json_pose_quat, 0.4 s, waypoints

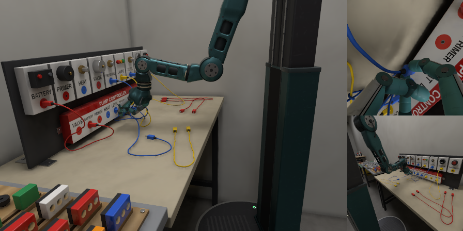R 554 -59 67, 68 -20 -71, 68 -21 71, 23, tips 0 27 114, 13 8 150, -14 8 151. Base. Camera 312 962 372, 3 -95 -30, -100 -1 -5
{"arm": {"position": [0.554, -0.059, 0.067], "rotation": [0.305, 0.743, 0.550, 0.229], "gripper": 0.023, "thumb": [0.000, 0.027, 0.114], "index": [0.013, 0.008, 0.150], "middle": [-0.014, 0.008, 0.151]}, "base": [0.000, 0.000, 0.000]}

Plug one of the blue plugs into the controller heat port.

{"arm": {"position": [0.577, -0.068, 0.064], "rotation": [0.309, 0.737, 0.555, 0.231], "gripper": 0.008, "thumb": [0.000, 0.027, 0.113], "index": [-0.005, -0.003, 0.138], "middle": [0.005, -0.003, 0.138]}}
